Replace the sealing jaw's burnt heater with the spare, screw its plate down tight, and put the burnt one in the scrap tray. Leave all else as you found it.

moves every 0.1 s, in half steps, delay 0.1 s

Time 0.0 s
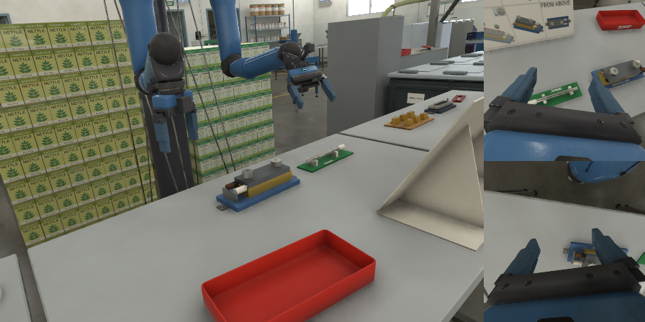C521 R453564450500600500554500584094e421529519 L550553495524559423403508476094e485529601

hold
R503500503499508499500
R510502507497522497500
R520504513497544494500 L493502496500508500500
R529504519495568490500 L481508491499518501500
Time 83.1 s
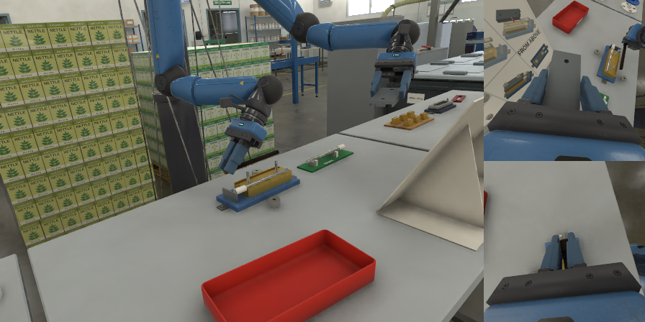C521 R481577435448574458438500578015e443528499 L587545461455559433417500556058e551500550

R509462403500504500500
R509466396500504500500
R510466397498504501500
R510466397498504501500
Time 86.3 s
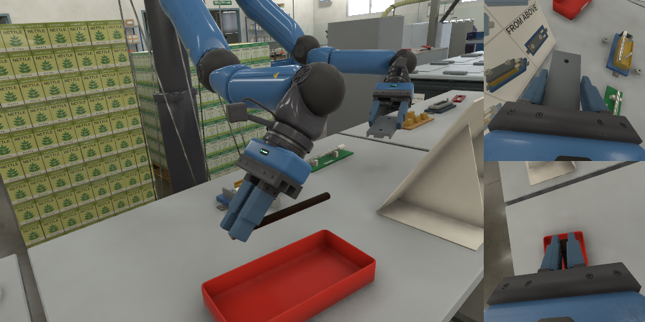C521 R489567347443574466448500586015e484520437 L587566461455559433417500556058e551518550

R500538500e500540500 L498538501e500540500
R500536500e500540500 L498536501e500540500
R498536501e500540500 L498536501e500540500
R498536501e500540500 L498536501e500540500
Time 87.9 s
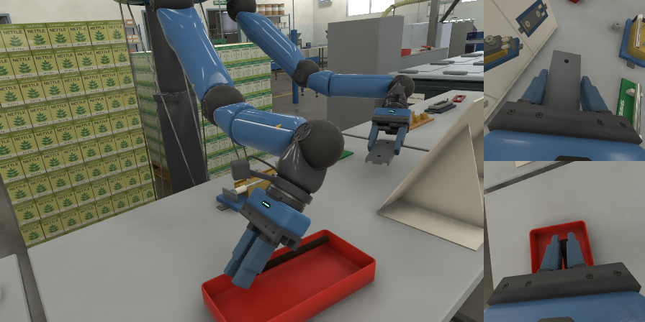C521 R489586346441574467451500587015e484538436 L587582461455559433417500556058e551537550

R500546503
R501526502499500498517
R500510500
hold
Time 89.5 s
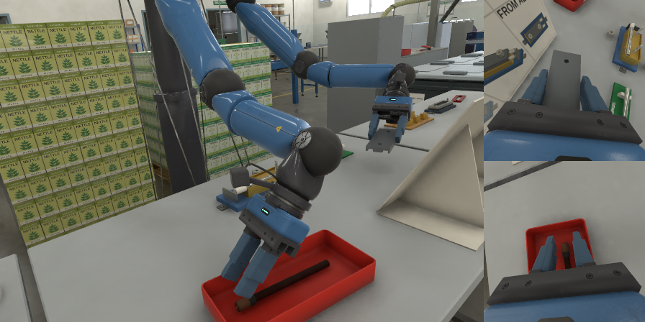C521 R488587347442574467451500587032e485529435 L587572461455559433417500556058e551529550

R498460501e500460500 L500460500e501460502
R500460500e500460500 L500458500e501460502
R500460500e500460500 L500458503e501460502
R498460501e500460500 L500458503e501460502
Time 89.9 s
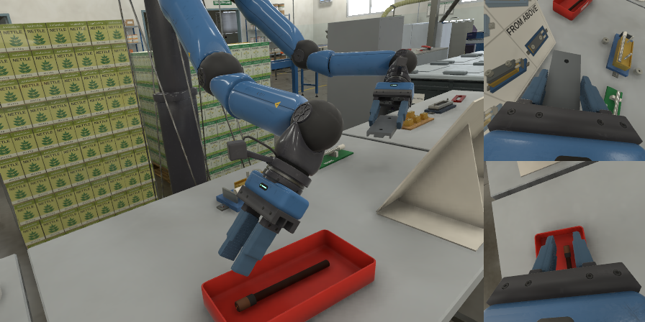C521 R488577347442574467451500587032e484520435 L587563461455559433417500556058e551520550

R498456501e500460500 L498456501e500460500
R498460501e500458500 L500458500e500458500
R500460500e502458499 L500460500e500458500
R500460500e500460500 L500458500e500460500
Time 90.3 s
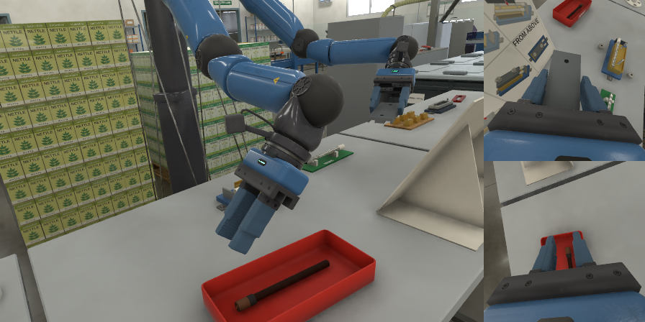C521 R488568347442574467451500587032e484511435 L587554461455559433417500556058e551511550

R500462500e500460500 L498462501e500460500
R498470501e500456497 L498470501e502458499
R498482501e500470497 L498482501e502470499
hold
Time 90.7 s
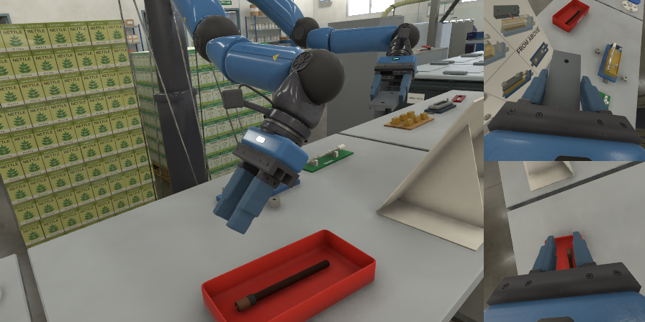C521 R488560347442574467451500587032e485501435 L587546461455559433417500556058e551502550

hold
hold
hold
hold
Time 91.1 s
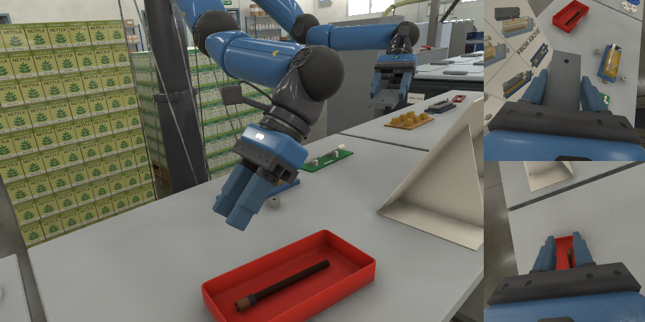C521 R488560347442574467451500587032e485500435 L587546461455559433417500556058e551501550

R508502519499506493514
R519506541496516483500
R533512569494528474500
R545514590493540464500
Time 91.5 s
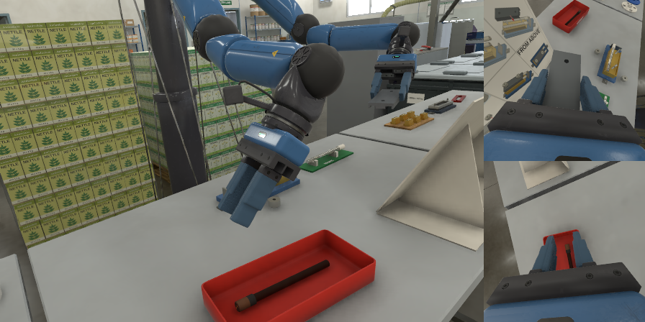C521 R490561351445577469456504590032e484503438 L587546461455559433417500556058e551501550

R551516604495546463500
R554516607497550463500
R554518607499550464500
R552518605502552465500
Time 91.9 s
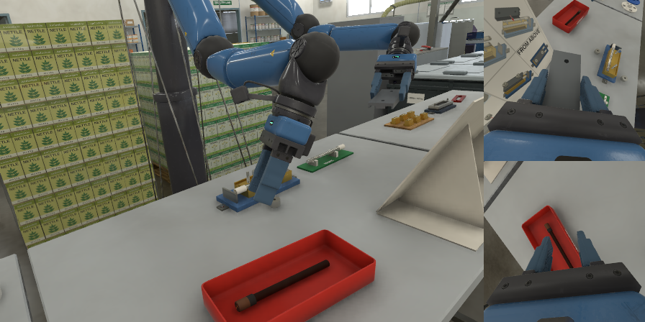C521 R501564372459590481491516598046e481513450 L587546461455559433417500556058e551501550

R554516607503554466500
R554514607505554469500
R554516607510556471500
R555516605514556473500
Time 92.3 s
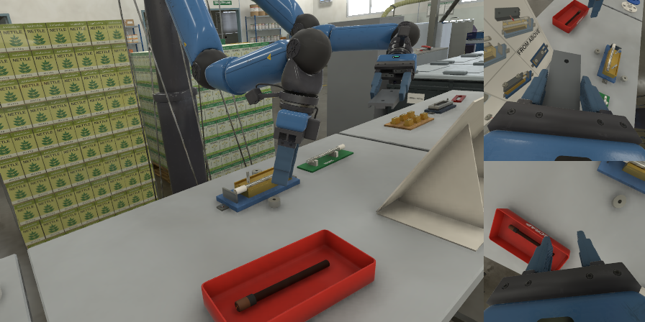C521 R513568396478598495533512594046e477520462 L587546461455559433417500556058e551501550

R555514605515556474500
R555514605516556476500
R554514607519556479500
R554514607520558483500
